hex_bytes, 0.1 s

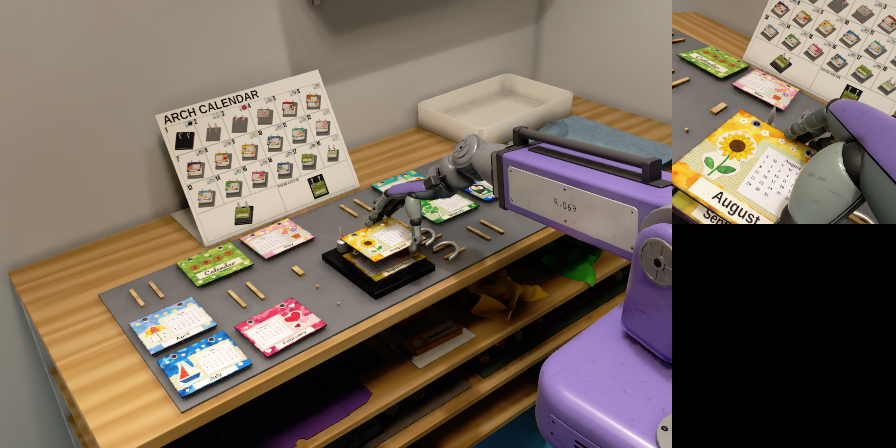R 63 699 1130, -33 93 -18, -68 -10 73, 93, tips 15 -11 121, 21 101 120, 3 109 121, -13 108 118, -28 99 100. Base. Camera 785, -3 51 86, 100 6 0

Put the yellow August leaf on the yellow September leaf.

7E07FB834800800800151800800800800800800800800800800800800800800800800800800
